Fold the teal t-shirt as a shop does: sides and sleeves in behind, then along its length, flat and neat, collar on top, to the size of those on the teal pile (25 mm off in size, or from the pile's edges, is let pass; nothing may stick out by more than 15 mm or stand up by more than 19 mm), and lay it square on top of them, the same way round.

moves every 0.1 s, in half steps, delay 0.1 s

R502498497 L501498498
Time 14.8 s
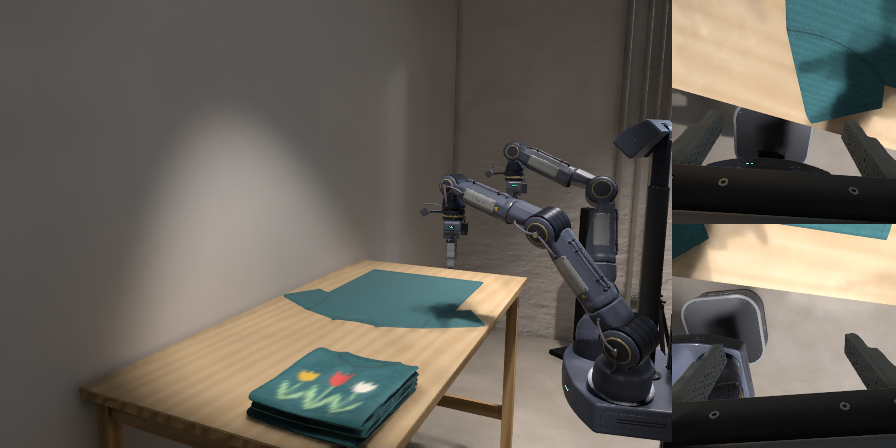C509 R656578752500600500525500597110e717551715 L588601672500600500525500597110e639565617

R502496497 L501496498
R501488498e499490502 L502490497e500490500
R500478497e499478502 L502480497e500478497
R501468496e500468500 L502468497e498468499
R502460497e500462500 L500460497e499464502
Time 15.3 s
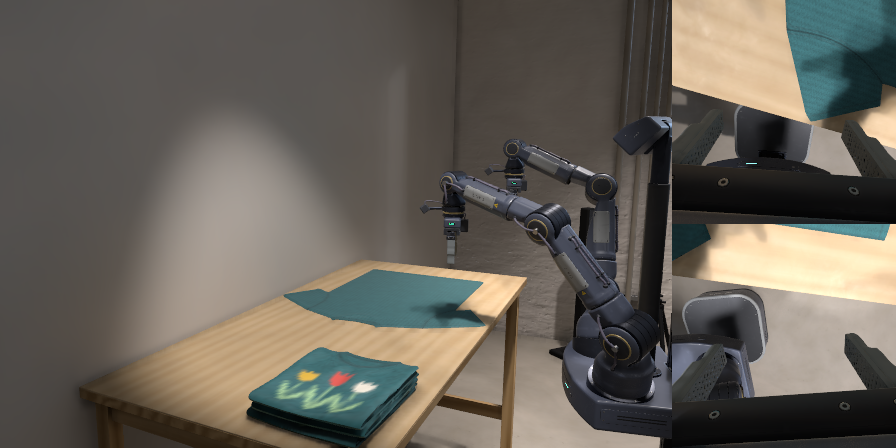C509 R656575752500600500525500597110e716549715 L588598672500600500525500597110e639562617

R502452497e497458500 L501452498e499460504
R501446498e495458503 L501446498e498460506
R501446498e496456502 L502446497e499460504
R501454498e499458502 L502454497e499458502
R502458497e500458500 L502458497e500458500
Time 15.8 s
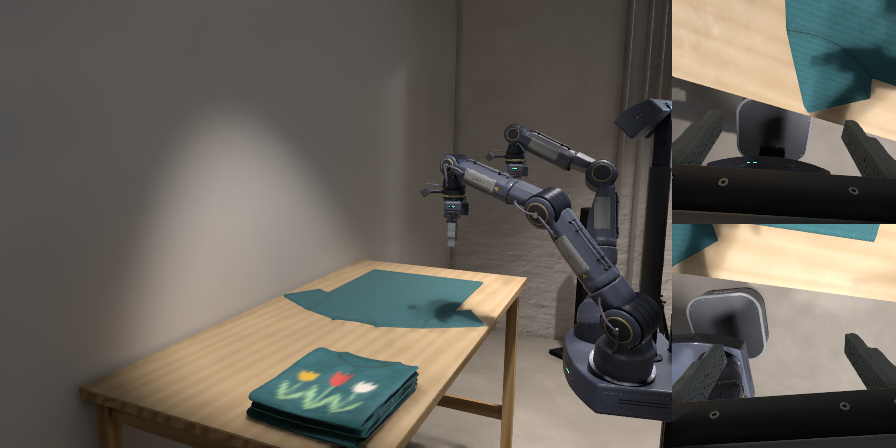C509 R656562752500600500525500597110e716538715 L588585672500600500525500597110e639552618

R502456497e500458500 L500458497e500460500
R502454497e499458502 L500454497e499458502
R502458497e500458500 L502458497e500458500
R501458498e499458502 L502458497e500460500
R500456497e499458502 L501458498e498458499
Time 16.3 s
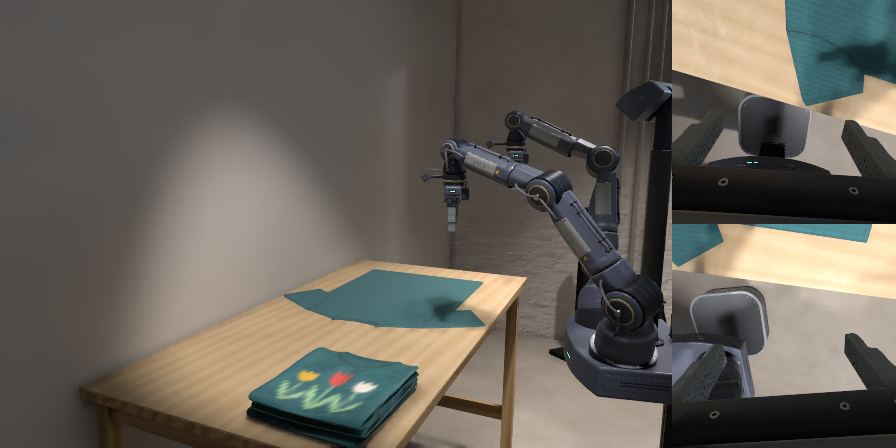C509 R656550752500600500525500597110e716525715 L588572672500600500525500597110e639538618

R501456496e500458500 L501456498e499458502
R502454497e500458500 L502454497e499458502
R502454497e497458500 L502454497e499458502
R502454497e497458500 L501454496e499458502
R501458496e500458500 L500460497e500458500
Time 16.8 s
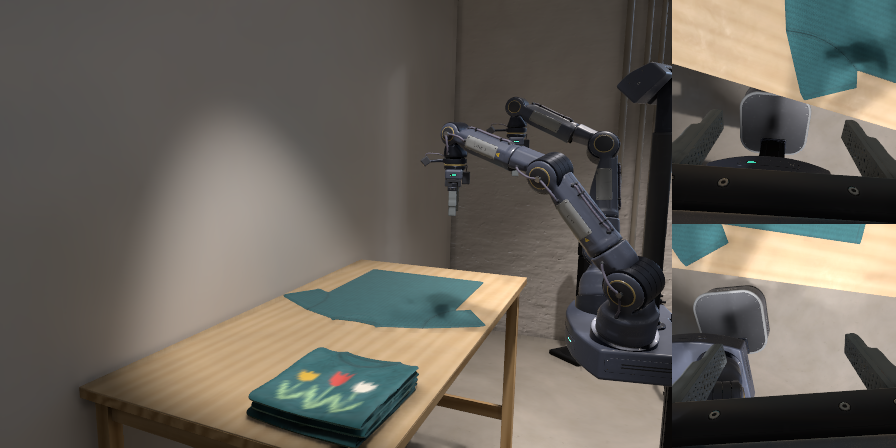C509 R656538752500600500525500597110e716513715 L588561672500600500525500597110e639527618

R502456497e500456500 L501456498e500458500
R502456497e499458502 L502454497e500458500
R501456498e497458500 L502456497e500460500
R501458498e499458502 L502460497e498458499
R501456496e500456500 L502458497e498458499
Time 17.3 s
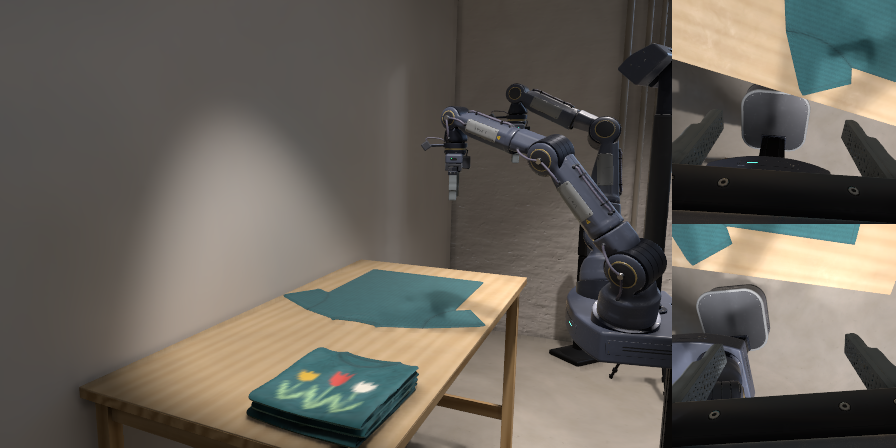C509 R656528753500600500525500597110e716504715 L588551672500600500525500597110e639518618

R502456497e500458500 L502456497e500458500
R502460497e501458498 L502460497e500456500
R502470497e504458498 L501470498e501456496
R501480496e504472498 L501480496e500472497
R501488496 L501490496
